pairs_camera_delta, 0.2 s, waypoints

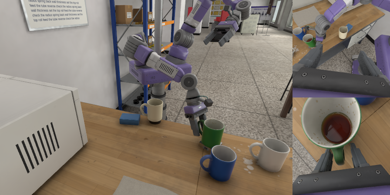R 239 146 770, 25 96 11, -80 27 -54, 48. L 336 -277 872, -69 73 -4, -40 -33 85, 94. Camera 522, 0 -90 -44

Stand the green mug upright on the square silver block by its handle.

R: position x=-4 y=-18 z=-2 grip=+6 | L: position x=+0 y=+0 z=+0
